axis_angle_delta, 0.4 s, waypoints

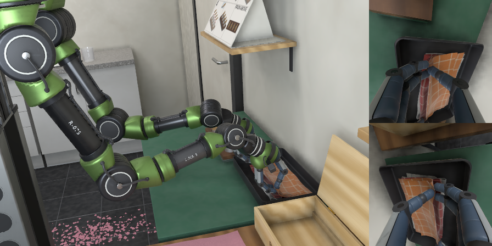R 689 -127 53, 31 -1 -95, -95 2 -31, 0, tips 0 -1 142, 12 15 145, -12 14 145. L 685 80 52, 31 -1 -95, 95 0 31, 0, tips 0 3 144, 12 -11 143, -12 -7 147. Base. Camera 281 -1095 695, 14 92 -37, 98 -19 -10

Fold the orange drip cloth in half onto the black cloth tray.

right position: 0.5 0.0 -0.2; rotation: 0.10 -1.00 0.00 0.9; thumb: 0.0 0.7 -0.4; index: 0.0 -0.6 -0.2; middle: 0.0 -0.8 -0.3
left position: 0.5 0.0 -0.2; rotation: 0.14 -0.99 0.00 0.9; thumb: 0.0 -1.1 -0.6; index: 0.0 0.2 -0.1; middle: 0.0 1.4 -0.7
base: 0.0 0.0 0.0
